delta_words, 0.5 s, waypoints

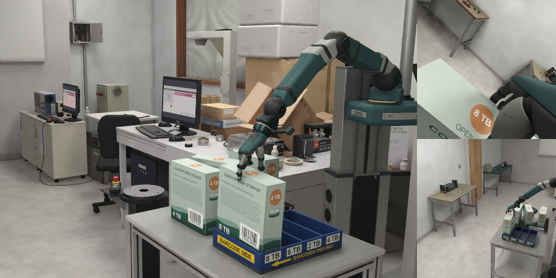R 140 411 1512, 1 100 -1, -82 0 -57, 49, tips 14 3 125, 15 90 125, 6 45 63. Base. Camera 696, 0 19 98, 100 -1 0

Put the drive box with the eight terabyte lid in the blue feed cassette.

R left 5 down 37 away 11 cw 1 close 15t502542493i504457492m500500500 B500500500
